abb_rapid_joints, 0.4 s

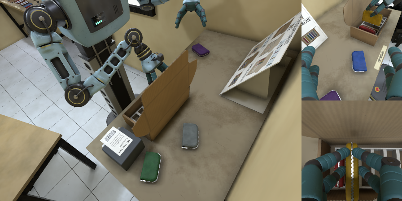R joints 29 18 -59 123 4 -104 152, 429 -29 143, 57 2 -82, 0 -100 -2, 2, tips 19 -10 129, 19 8 128, -19 18 131, -19 -17 131. L joints -33 34 46 128 104 -84 32, 348 302 226, 44 -74 -51, -86 -51 0, 112, tips 19 66 131, 19 -66 131, -19 -66 131, -19 66 131. Torso joints 721. Base. Camera 770 -396 659, -49 39 -78, 75 64 -16
T_ROB_R: MoveAbsJ [28.6,17.9,-58.9,123.3,4.5,-103.7,152.4], vmax, fine, tool0;
T_ROB_R: g_MoveTo 2.2;
T_ROB_R: Set_thumb [18.6,-10.3,129.0];
T_ROB_R: Set_index [18.6,8.2,127.9];
T_ROB_R: Set_middle [-18.6,17.6,130.9];
T_ROB_R: Set_ring [-18.6,-16.7,131.2];
T_ROB_L: MoveAbsJ [-33.2,34.0,45.5,128.5,103.8,-83.6,31.7], vmax, fine, tool0;
T_ROB_L: g_MoveTo 111.7;
T_ROB_L: Set_thumb [18.6,65.8,130.8];
T_ROB_L: Set_index [18.6,-66.1,130.9];
T_ROB_L: Set_middle [-18.6,-66.4,131.3];
T_ROB_L: Set_ring [-18.6,66.5,130.8];
Set_torso [720.9];
Set_base [0.0,0.0,0.0];

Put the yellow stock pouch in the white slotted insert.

T_ROB_R: MoveAbsJ [28.6,18.1,-59.5,122.8,3.3,-104.1,152.6], vmax, fine, tool0;
T_ROB_R: g_MoveTo 2.0;
T_ROB_R: Set_thumb [18.6,-10.2,128.9];
T_ROB_R: Set_index [18.6,8.0,127.8];
T_ROB_R: Set_middle [-18.6,7.1,127.5];
T_ROB_R: Set_ring [-18.6,-7.2,127.9];
T_ROB_L: Set_thumb [18.6,66.0,130.8];
T_ROB_L: Set_index [18.6,-65.5,130.7];
T_ROB_L: Set_middle [-18.6,-67.0,130.5];
T_ROB_L: Set_ring [-18.6,66.7,130.1];
Set_base [0.1,0.0,0.0];
